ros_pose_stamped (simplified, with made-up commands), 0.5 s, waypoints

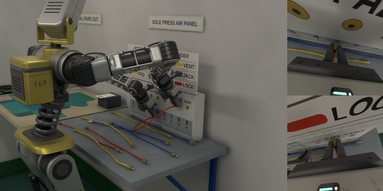R 586 -144 173, 58 0 -81, -4 -100 -2, 15. L 591 25 71, 58 -5 -81, -5 -100 2, 15. Base. Camera -529 -1244 617, 61 75 -25, 77 -63 1
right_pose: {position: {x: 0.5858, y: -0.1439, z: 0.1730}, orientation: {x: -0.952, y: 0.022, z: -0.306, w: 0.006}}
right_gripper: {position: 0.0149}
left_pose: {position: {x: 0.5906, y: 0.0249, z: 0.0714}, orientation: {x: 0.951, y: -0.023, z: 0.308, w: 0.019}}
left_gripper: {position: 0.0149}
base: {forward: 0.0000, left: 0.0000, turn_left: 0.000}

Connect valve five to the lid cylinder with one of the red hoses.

right_pose: {position: {x: 0.5830, y: -0.1442, z: 0.1730}, orientation: {x: -0.951, y: 0.022, z: -0.307, w: -0.001}}
right_gripper: {position: 0.0004}
left_pose: {position: {x: 0.5906, y: 0.0249, z: 0.0714}, orientation: {x: 0.950, y: -0.026, z: 0.312, w: 0.011}}
left_gripper: {position: 0.0000}
base: {forward: -0.0007, left: 0.0000, turn_left: 0.000}
